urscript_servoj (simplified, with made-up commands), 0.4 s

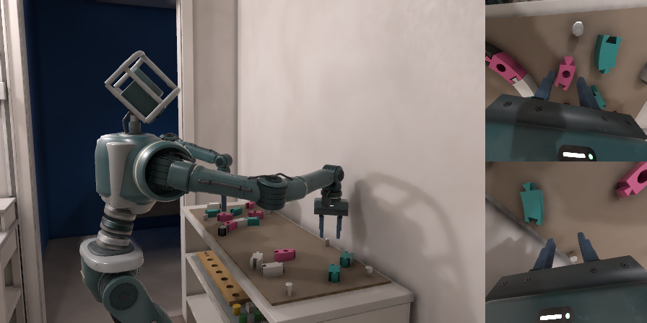R joints 76 47 -70 63 -103 94 148, 567 -386 83, 0 1 -100, -72 69 0, 44. L joints 95 38 -104 100 92 -78 32, 463 155 70, 0 0 -100, 49 87 0, 44. Torso joints 398. Base. Camera -369 -1279 512, 54 83 -14, 84 -54 0
right: servoj([1.3252, 0.8163, -1.2238, 1.1021, -1.7910, 1.6365, 2.5808])
right: rq_move(154)
left: servoj([1.6530, 0.6604, -1.8198, 1.7485, 1.5981, -1.3632, 0.5654])
left: rq_move(154)
set_torso([0.398])
set_base([0.000, 0.000, 0.0000])

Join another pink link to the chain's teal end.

right: servoj([1.3263, 0.8210, -1.2080, 0.8674, -1.8134, 1.5951, 2.6789])
set_base([0.000, 0.000, 0.0001])
